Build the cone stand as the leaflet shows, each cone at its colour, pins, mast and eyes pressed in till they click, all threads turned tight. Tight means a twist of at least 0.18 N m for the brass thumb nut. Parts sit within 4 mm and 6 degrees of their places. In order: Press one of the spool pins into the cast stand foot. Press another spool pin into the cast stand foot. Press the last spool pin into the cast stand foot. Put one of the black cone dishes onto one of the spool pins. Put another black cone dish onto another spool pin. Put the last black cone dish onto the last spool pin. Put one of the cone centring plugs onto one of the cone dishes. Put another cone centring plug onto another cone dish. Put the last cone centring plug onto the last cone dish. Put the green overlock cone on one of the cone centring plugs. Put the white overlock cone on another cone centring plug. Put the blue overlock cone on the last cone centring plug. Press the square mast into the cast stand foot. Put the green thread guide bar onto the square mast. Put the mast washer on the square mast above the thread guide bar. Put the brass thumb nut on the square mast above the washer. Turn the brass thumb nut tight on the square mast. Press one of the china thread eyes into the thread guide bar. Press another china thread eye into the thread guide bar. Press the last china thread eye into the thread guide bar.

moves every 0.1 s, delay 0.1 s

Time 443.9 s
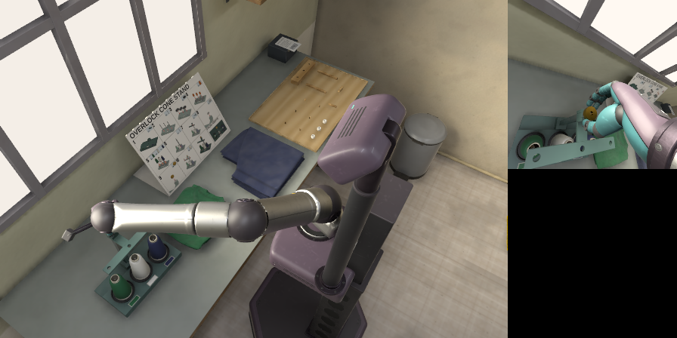C553 R393780402502600498426502567031t515523624i524569625m506570625r490543556l478542551e501706376

R502500499500437500500i500502500r500496503l501498505
R502498499500438501500r500499505l500499504
R501497499500439501500r500499504l500499503e494483581
R502496500499439501500i500501500r499501505l500499504
R501496500499437501500m500501500l501499504
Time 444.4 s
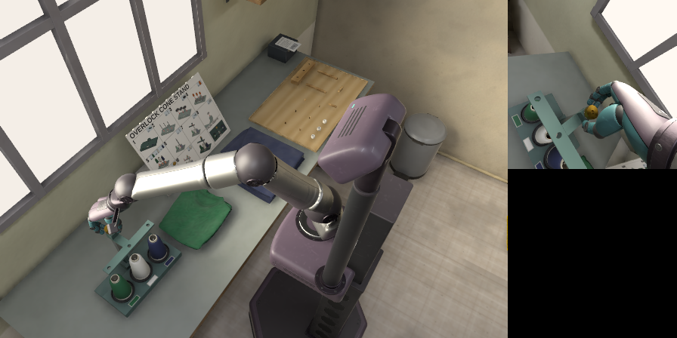C553 R394780402503600502402503482033t515522624i524571625m506571625r490541562l478539556e501694408

R501496501498436501500r500500503
R501496501498435501500r500500502
R501497501498434500500l500500501
R501498501498435499500r500499501
R502499502498443499500
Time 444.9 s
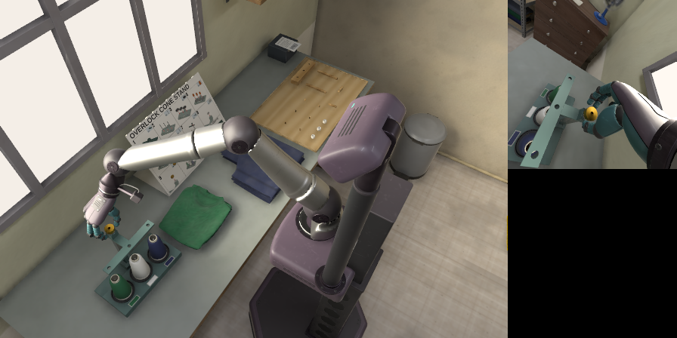C553 R394780401501600503450503413034t515522624i524571625m506572625r490541565l479539559e488708430

R502499503498455499500
R503499503499471499500
R503499502
hold
hold
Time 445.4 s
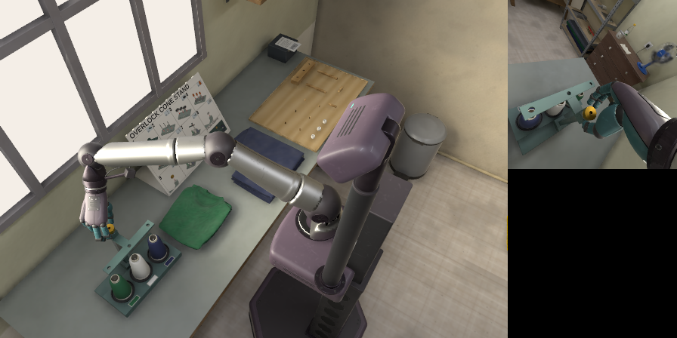C553 R394780402500600502500502400034t515522625i524571625m506572625r490540566l478539560e478722431

hold
hold
hold
Rt500506500i500495500m500495500
hold
Rt500505500i500495500m500495500
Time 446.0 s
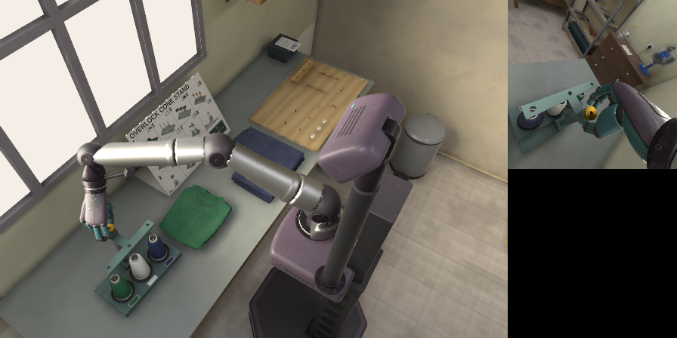C553 R394780402501600502500502400027t515526625i524568625m506568625r490540566l478539560e478722431

Rt500500499i500495500m500495500
Rt500499500i500495500m501500500
Rt500503500i499499500m500499500
Rt501512498i499498499m500497499r500500499l501500499
Rt501517496i499495498m500494498r500500497l501500497
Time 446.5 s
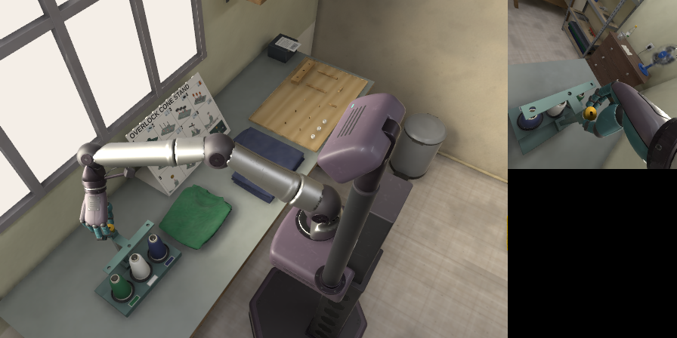C553 R394780402501600502500502400025t515525625i524565626m506566626r490540566l478539560e478722431

R502499500500502500500t501515496
R502499500500511500500t501515496i499493498m500492497r500500497l501500497
R502499499500524500500r500500497l501501497e519471500
R501499499500541500500
R501499499500554501500t502516495i499493498m499492497r500500497l500500498
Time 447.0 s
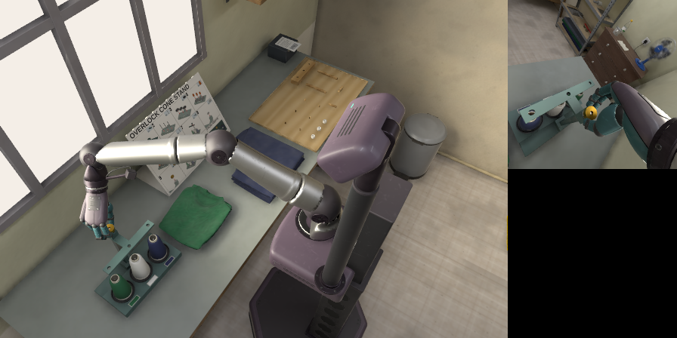C553 R394780402502600502476502403023t515527625i524564625m507566625r490540561l479540555e483714431

R501499500500562501500t502519495i499492498m499492497r500501497l500500498
R502499500500565501500t503521494m499491497
R501499500500565501500r500501498l500501498
R501500500500565501500r500501498
R501500500500563501500l500501499e521487425
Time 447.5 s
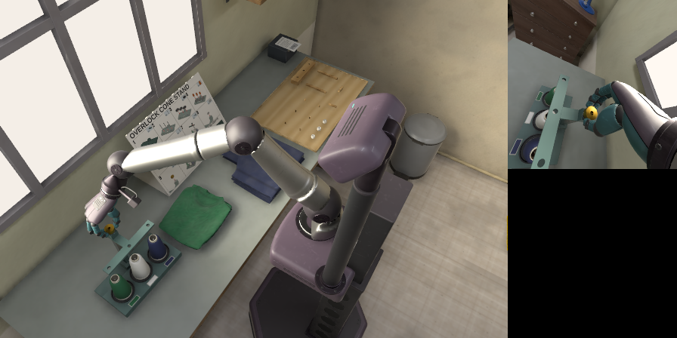C553 R394780402503600500412503453022t515527624i524564625m506566625r490541557l479540552e499696417

R501500500500561501500
R501500500501561500500r499502499l500501499
R501499500501561500500
R501499500501563500500
R501498500502564500500
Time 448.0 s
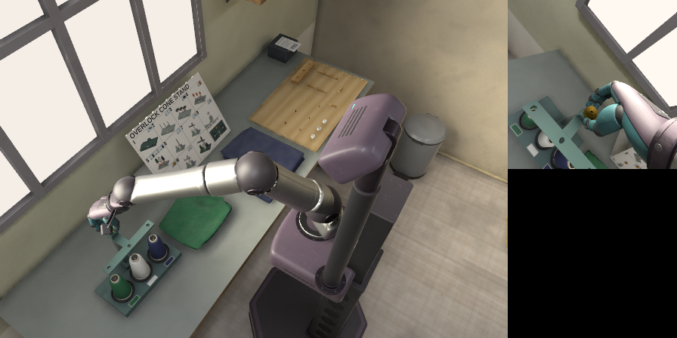C553 R393780402502600497409503541022t515528624i524564625m506566625r490543556l478541551e502701383

R501499500502565500500
R501499500502564500500
R502499500501555500500
R502499500501543499500
R502499500501526499500
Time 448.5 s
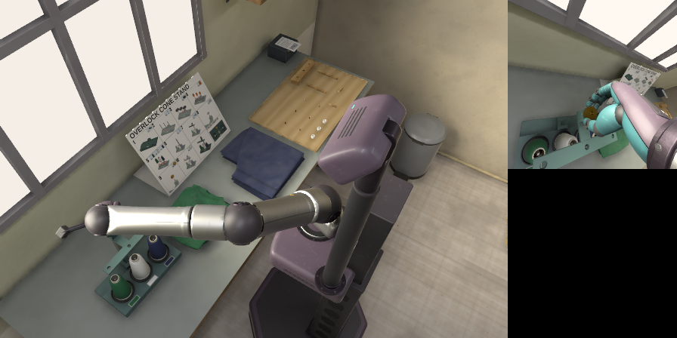C553 R393780402499600497475503597022t515528624i524564625m506566625r490543556l478541551e491721372

hold
hold
hold
hold
R502499500500491500500t501511497i499495498m500495498
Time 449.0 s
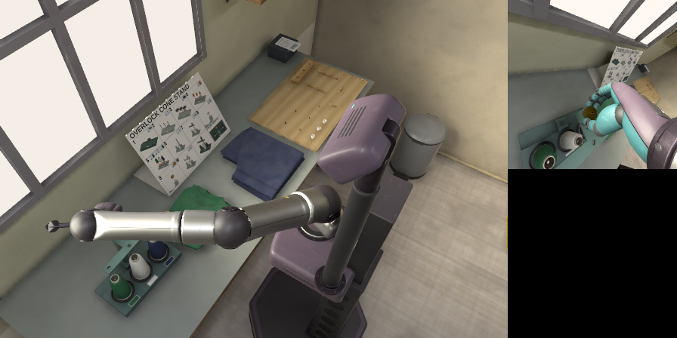C553 R393780402500600498491502600022t515528624i524564625m506566625r490543556l478541551e488725373

R502498500500479500500t500501500i500499500m500499500
R502498500499461500500t500498500i500502500m500502500
R502498500500448500500t500496500i500504500m500504500e534457501
R502499499500439500500t499495500i500506500m500506500r500499502l500499501
R502499500500436501500r500498504l500499503
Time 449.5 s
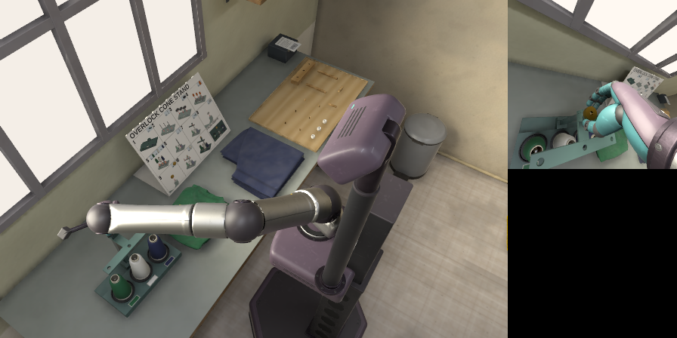C553 R393780402502600498440503580031t515523625i524569625m506570626r490543556l478541551e498711373

R502500500500436501500t500499500i499503500m500502500r501497505l501498506
R502499501500437501500r500499506
R502499500500438501500m500499500
R502497500500439501500r500501503l500500502
R502497500499439502500r500500502l500500502
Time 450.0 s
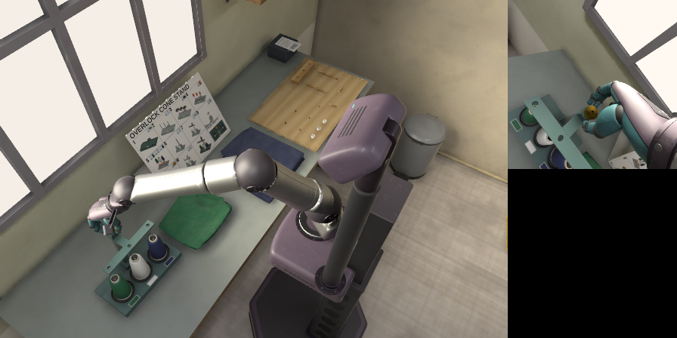C553 R394781402504600501401504491034t515522625i523572625m506571626r490541564l478539557e502695402

R501496500499437502500r500500502e482509575
R501496500498436501500l500500502e475522565
R501496501498434501500e467534552
R501497501498434500500
R501498502498435500500l501500500
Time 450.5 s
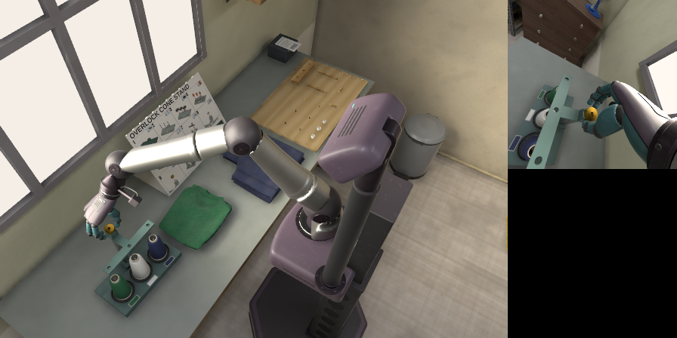C553 R394780401501600503442503419034t515522625i523572625m506571626r490541566l478539560e491704427

R502499502498443500500
R502500503499455500500
R503500503499471499500
hold
hold
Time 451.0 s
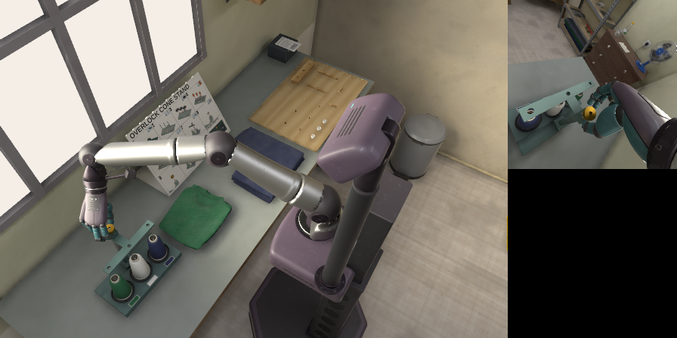C553 R393780402500600502499502400034t515522625i523572625m506571626r490541566l479539560e478722430

hold
R502499500500500500500
Rt500503500i500498500m500497500
Rt500506500i500495500m500494500
Rt500506500
Rt500501500i500495500m500494500
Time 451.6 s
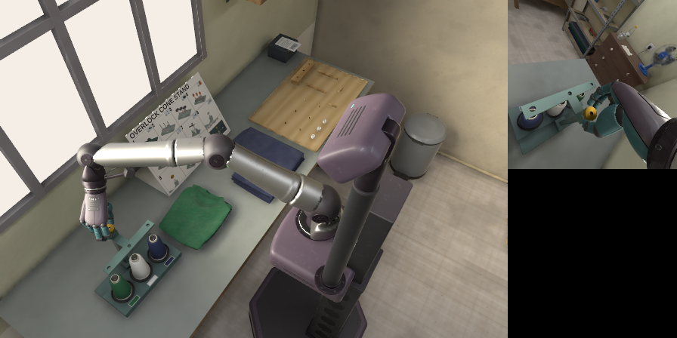C553 R394780402501600502500502400028t515525625i523568625m506567626r490541566l479539560e478722430

Ri500495500m500497500
Ri500495500m500499499
Rt500504499i500499500m500498499
Rt501512497i500497499m500495498r500500499l500500499
Rt501517496i499495498m500492498r500500497l500500497
R502499501500507500500t501515496i499494498m500492497
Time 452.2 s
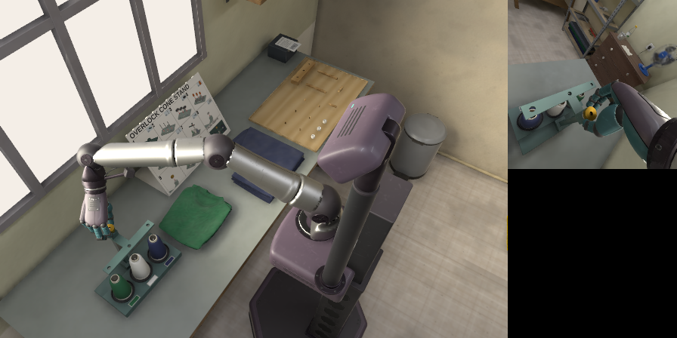C553 R394780402501600502500502400023t515526624i524565626m506565626r490541565l479539559e478722430

R502498500500517500500r500500497l501500497
R501498500500533500500i499494498r500500497l501501498
R501498500500548501500l501501498
R502498500500559501500t501515496i499494498r500500497l500500498
R502498500500564501500l500500498
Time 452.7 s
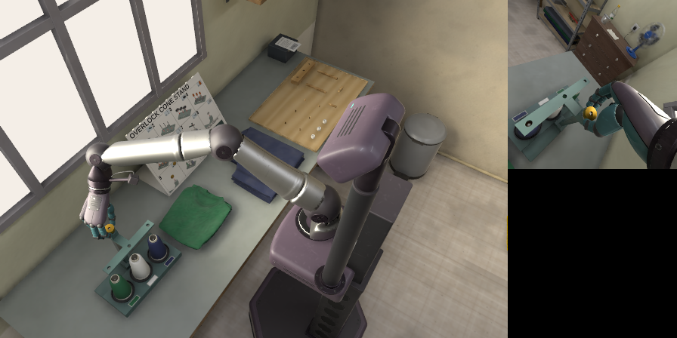C553 R393780402502600502460502408023t515526624i524564625m506564625r490541560l479540555e489707430

R502499500500565501500t502517496i499493498m500492497r500501497l500500498
R502499500500565501500t503519495i499492498m500490497l500501498e530469442
R502499500500563501500t503520494m500490496r500501498
R502499500500561501500m499489496r500501498l500501499
R501499500500560500500t504519495l500501499
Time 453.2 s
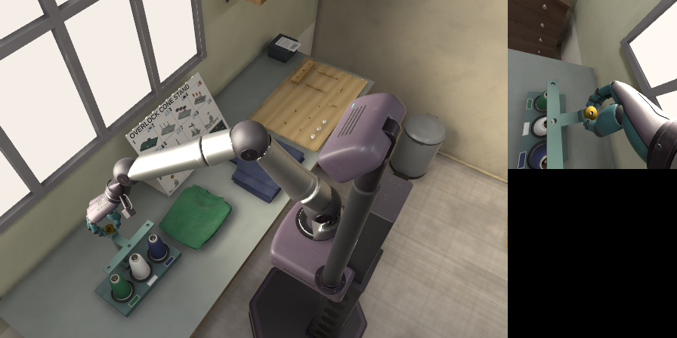C553 R394780402502600499401502488022t514528624i524564625m506565626r490542557l478541552e502694407

R501499500501561500500i498491497r499501499
R501499500501562500500
R501498499502564500500
R501498499502565500500
R501498499502565499500
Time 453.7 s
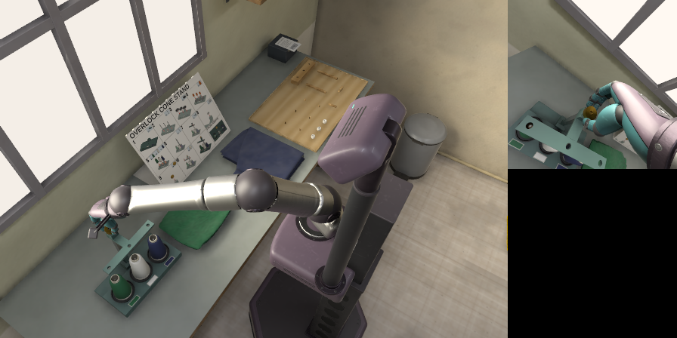C553 R393780402501600496424503565022t516527625i523564625m506564625r490542556l478542551e500707376

R502498499502560499500
R502499499501549499500
R502499499501534499500
hold
R502498499501507499500
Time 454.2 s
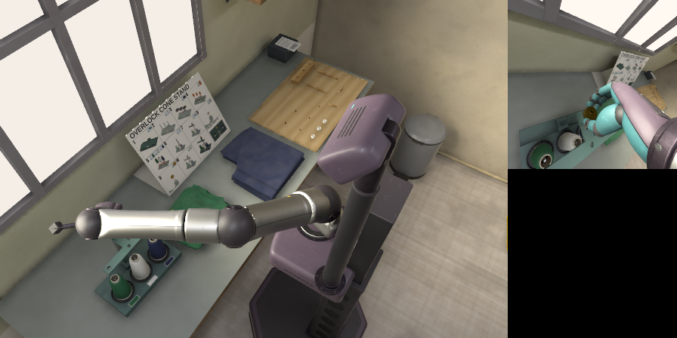C553 R393780402499600498489502599022t515527625i523564625m506564626r490542556l478542551e488724373

hold
hold
hold
hold
R502498499500490500500t501515496i499492498m500492497e508495493
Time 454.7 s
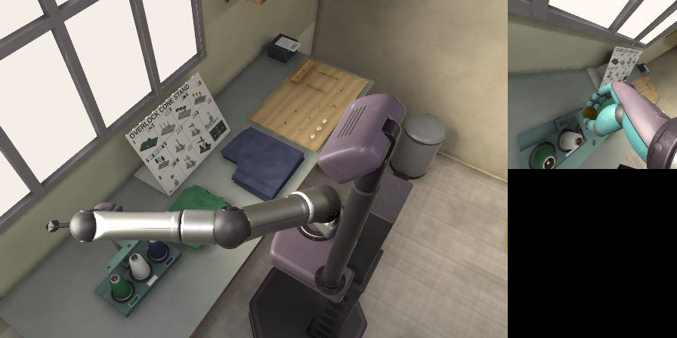C553 R393780402499600499492501600022t515527625i523564625m506565626r490542556l478542551e488725373

R502498499500479500500t500506499i500497499m500497499
R502498499499461501500t500499500i500501500m500501500
R502498500500448500500t500497500i500503500m500503500
R502498500500439500500t500495500i500504500m500504500
R502499500501436500500t499495500i500506500m500506499r500498503l500499501
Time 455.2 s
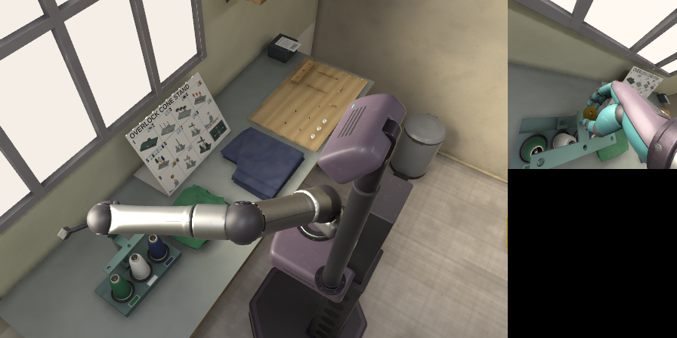C553 R393780402501600498440502580029t516524625i524568625m505568626r490542556l478542551e499711373

R502501500500436501500t499497500i500503500m501504499r500498506l501498505
R503500500500436501500t500499500r500499505l500499504
R503499500500438501500t500501500m501500500r500500503l500499503
R502497500500439501500r500500502l501498503
R502497500499439501500r500500502l501499503
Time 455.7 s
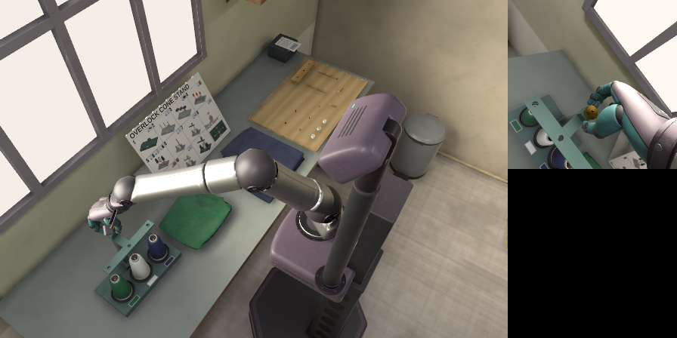C553 R394781402503600500400503500034t515522625i524571625m507572625r490541562l478539556e502695402

R501496500499437502500r500500502e482510576
R501497501498435501500r500500502l500500502e475522566
R501497500498434501500r500500502
R501498501498434500500r500500502l500500501
R502498501498435500500
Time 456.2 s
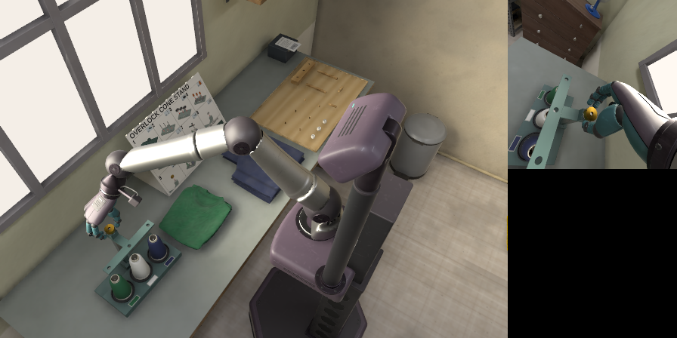C553 R394780401501600502449503414034t515522625i524571625m507572625r490541566l478539559e491703428

R502499503499443500500
R502499503499455500500
R503500502499471500500
hold
hold
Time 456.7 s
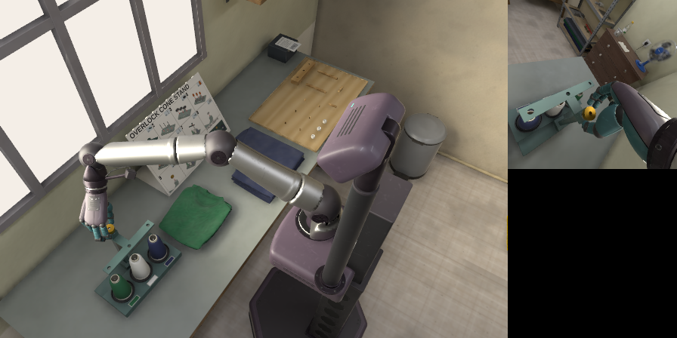C553 R394780402500600502499502400034t515522625i524571625m507572625r490541566l478539559e479721431

hold
hold
hold
hold
Rt500506500i500495500m500495500
hold
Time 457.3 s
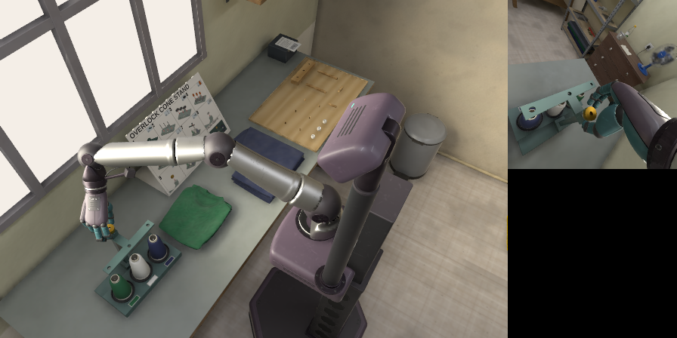C553 R394780402500600501499501400029t515525625i524568625m507569625r490541566l478539559e478721431

Rt500506500i500495500m500495500
Rt500501499i500495500m500495500
Ri500495500m500499500
Rt501512497i499496499m499496498
Rt502528491i498490496m499490495r500500497l501501498
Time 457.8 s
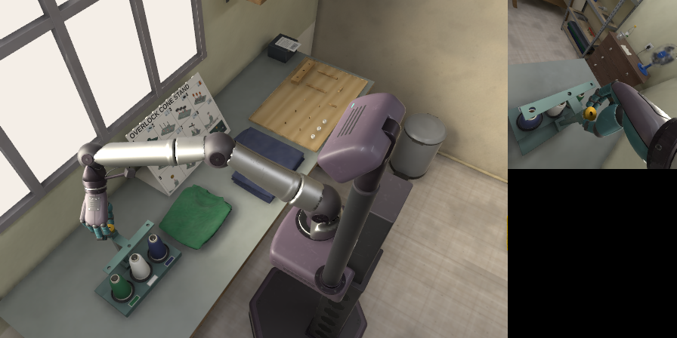C553 R394780402500600501499501400024t515525624i524564626m506566625r490541566l478539559e478721431

Rt504537486i498486495m499486494l501501497
R501499500500501500500t503530489i498488495m500488495r500500497
R501498500500506500500t503530489i498487495m500487495r500500497l501501498
R501498499500514500500t503533487i497485495m500485494l501501498
R501498499500525500500t504537484i497483494m499484493r500500497l500500498
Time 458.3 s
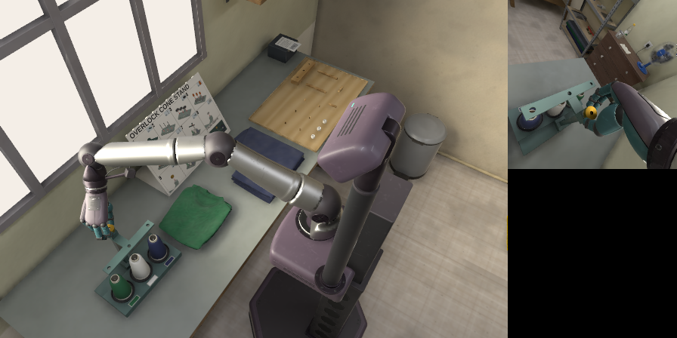C553 R394780402501600502490502401021t515528624i524564625m506565625r490541561l479540555e480719431

R501498500500531501500t504539482i497482493m499483492l500500498
R501498500500528501500r500501497l500500498
R501498500500521501500l500501498
R501498500500516500500r500501497l500501498
R501498500500514500500
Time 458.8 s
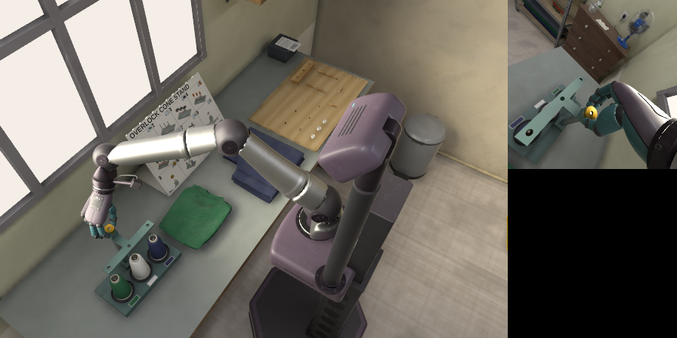C553 R394780402501600501458502409021t515529624i523564625m506565625r490542557l478541552e488708431

R501498500500513501500
R501498500500516501500r500501499l500501499
R501498500500524501500
R501498500500529500500e517480480
R501498500500527501500
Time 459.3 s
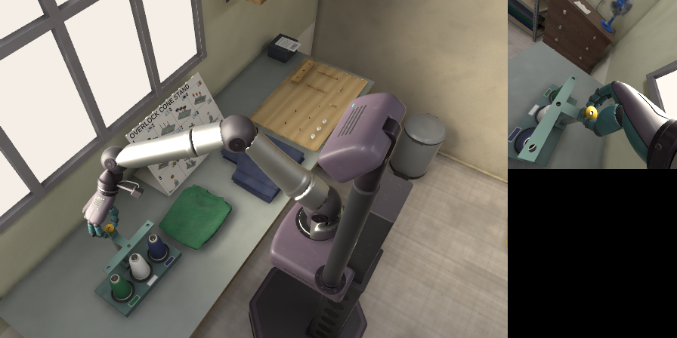C553 R394780402502600501431502428021t515529624i523564625m506565625r490542556l478542551e493702428

R501498500500521501500
R500498500500516501500
R500498500500513500500
R500498500500513500500
R501498500501515500500
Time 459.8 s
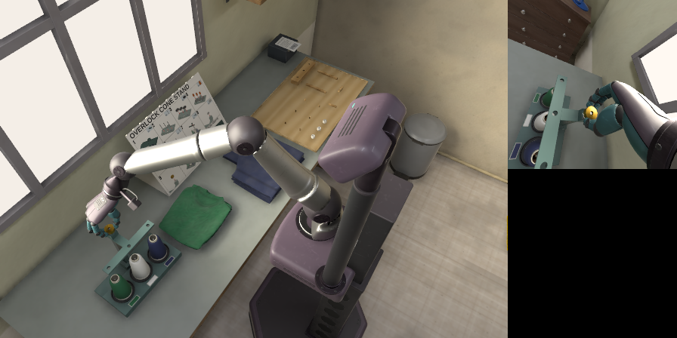C553 R394780402502600500417502445021t515529624i523564625m506565625r490542556l478542551e497697422

R501498500501524500500
R501498500501532500500
R501499500500537501500
R501499501500539501500
R501499501500540501500
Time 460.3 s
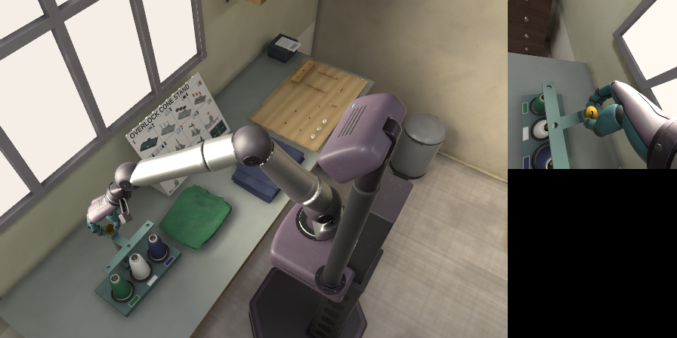C553 R394780402502600500401502486021t514529624i523564625m506565625r490542556l478542551e502694408

R500498501501540500500
R500498501501540500500
R501498501501540500500
R501498501501540501500
R501498501501540500500
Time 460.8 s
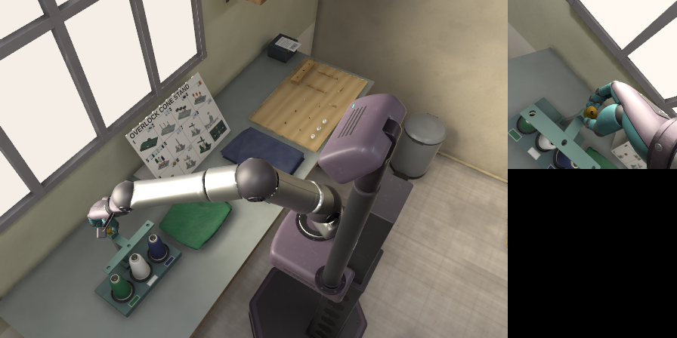C553 R393780402501600498410502544021t514529624i523564625m506565625r490542556l478542551e503700385

R501498501501540500500
R501498501501540500500
R502498501501540500500
R502498501501540500500
R502498502501540500500
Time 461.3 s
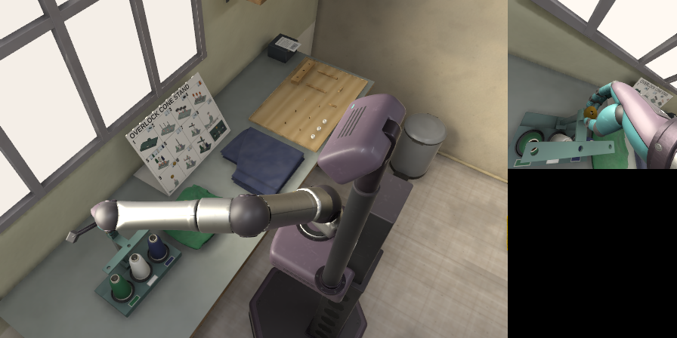C553 R393780402501600499450501587021t514529624i524564625m506566625r490542556l478542551e497713372

R502498502500538500500
R502498501500531500500
R502498501500522500500
R503498501500512500500
hold
